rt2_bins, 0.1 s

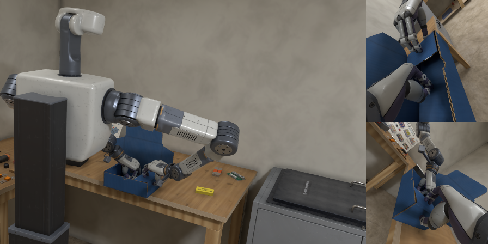R 422 -198 920, 45 36 -82, 24 83 50, 39, tips 15 21 124, 23 77 125, 6 74 124, -10 40 61, -21 39 55. L 468 -90 867, 21 -3 -98, -21 98 -8, 0, tips 12 -42 121, 24 -44 123, 5 -52 125, -10 -42 60, -21 -40 54. Base. Camera -1101 -705 1630, 94 24 -26, 27 -96 10

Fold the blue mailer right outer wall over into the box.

0 129 128 126 115 132 130 194 128 129 128 128 128 128 128 127 128 128 128 128 128 128 128 128 128 128 128 128 128 255 128 128 128 128 128 128 128 128 128 128 128 128 128 128 128 128 128 128
